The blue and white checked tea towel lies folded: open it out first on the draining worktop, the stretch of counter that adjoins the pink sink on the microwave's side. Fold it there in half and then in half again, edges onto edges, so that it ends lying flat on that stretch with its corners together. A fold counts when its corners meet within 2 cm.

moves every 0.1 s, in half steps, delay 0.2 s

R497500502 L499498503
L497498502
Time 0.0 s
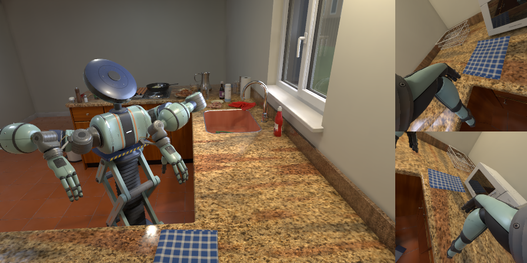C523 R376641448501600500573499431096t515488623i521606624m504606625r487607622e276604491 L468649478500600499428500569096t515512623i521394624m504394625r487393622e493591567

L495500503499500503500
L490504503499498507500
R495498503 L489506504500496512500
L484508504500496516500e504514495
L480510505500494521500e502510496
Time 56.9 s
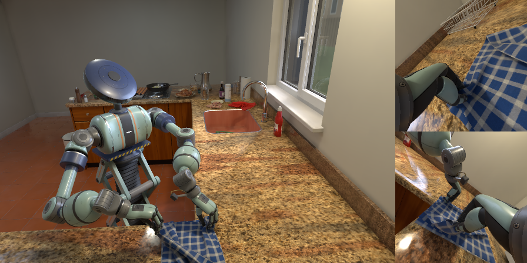C523 R457672427534594503594466508000t516539626i520552626m508551627r488547621e350668454 L504688446502600499410502543004t515465625i521445626m504446625r488447622e479632543

L495498507t500497499i500507498m500506499
Lt500487496i499508497m500505498
L497500506t501474490i498514494m501508495
Lt503462483i497518492m501510494
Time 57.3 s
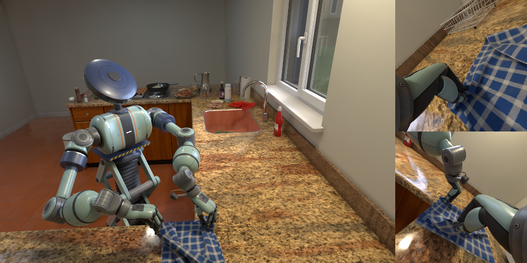C523 R457672427534594503594466508000t516539626i520552626m508551627r488547621e350668454 L504688446502600499410502543002t516465626i522448626m504449627r488452622e479632543

Lt504459482i498519491m501511494
L497498506
Lt503460481
hold
hold
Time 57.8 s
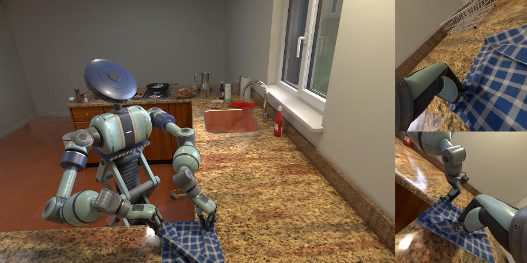C523 R457672427534594503594466508000t516539626i520552626m508551627r488547621e350668454 L504688446502600499410502543000t516464626i521449626m505449626r488453622e479632543

L495482507498502497500
L493466508497504495500
L493454508497504495500
L495452507497504495500
L495456507497504495500
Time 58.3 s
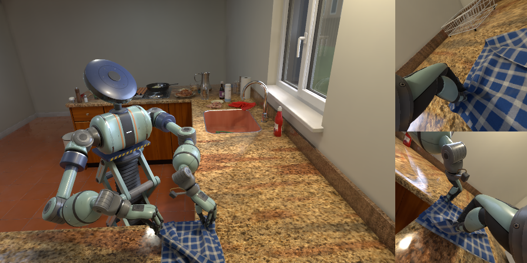C523 R457672427534594503594466508000t516539626i520552626m508551627r488547621e350668454 L503685446504600498411504545000t516463626i521449626m505449626r488453622e481630544

L494462506498504497500
L494478506499502498500
L496492505
hold
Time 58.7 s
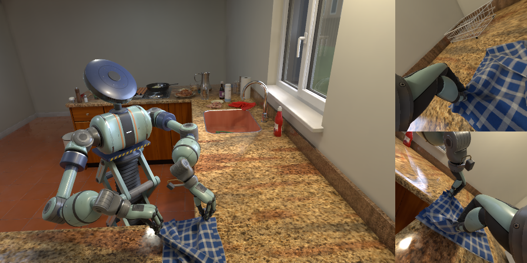C523 R457672427534594503594466508000t516539626i520552626m508551627r488547621e350668454 L503676447507600496412508547000t516463626i521449626m505449626r488453622e483626546

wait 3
L497498506
L495498507
hold
hold
